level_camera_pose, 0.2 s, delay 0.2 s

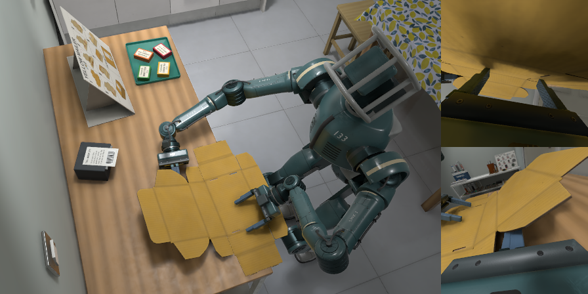R -75 1287 685, 24 25 -94, -97 -1 -25, 0. L 163 1302 576, -78 55 -29, 35 0 -94, 100. Base. Camera 2120, 5 83 55, 100 -6 0
R481822421524525406403499475000 L541826394422555471535500406100 B500500500

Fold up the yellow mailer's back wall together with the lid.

R487813423530520407405499469000 L542830394425560472535500406100
